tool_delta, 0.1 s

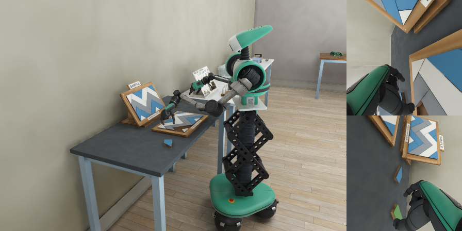R 163 660 2336, -30 76 57, -89 0 -46, 39, tips 15 9 124, 15 84 126, 7 43 74, -10 40 66, -21 39 59. L -53 708 1764, 16 78 -60, 97 0 26, 38, tips 14 -10 125, 15 -83 126, 6 -43 70, -10 -42 61, -21 -40 56. Base. Camera 773, -1 35 94, 100 3 0

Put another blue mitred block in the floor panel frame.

R500500499500500500501t500500500i499500500m500500500r500500500l500500500 L469491518510500512501t500500500i500500500m500499503r500500502l500500502 B500500500
